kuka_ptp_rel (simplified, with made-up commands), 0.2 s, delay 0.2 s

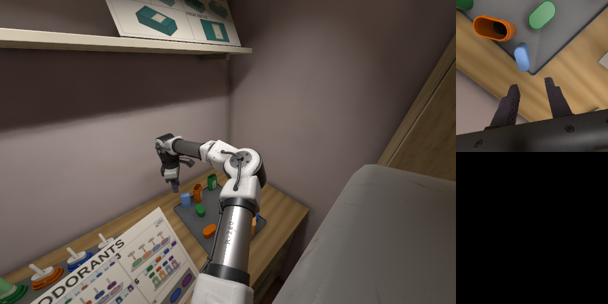R joints 63 108 -102 80 -69 81 135, 782 -238 157, 0 1 -100, -85 52 0, 38. Torso joints 685. Base. Head -42 31. Camera 236 -61 651, 64 -58 -51, -67 -74 0

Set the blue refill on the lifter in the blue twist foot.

PTP_REL {A1 0.04, A2 -0.85, A3 -0.72, A4 0.13, A5 -0.68, A6 -0.96, A7 0.02}
